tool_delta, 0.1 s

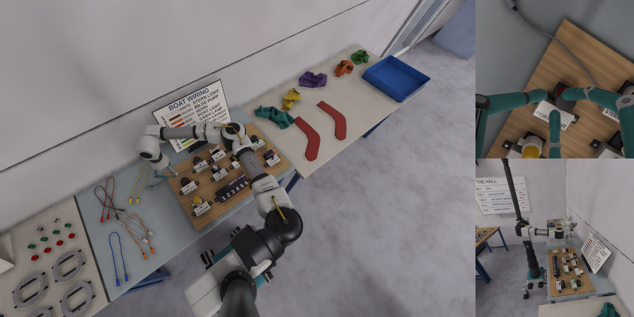R -363 969 406, 2 100 1, 81 -2 59, 24, tips 0 -18 200, 16 9 199, -16 9 200. Base. Camera 1104, 0 89 46, 100 0 0

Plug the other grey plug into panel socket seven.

R524457500518502516501t500500500i500500500m500500500
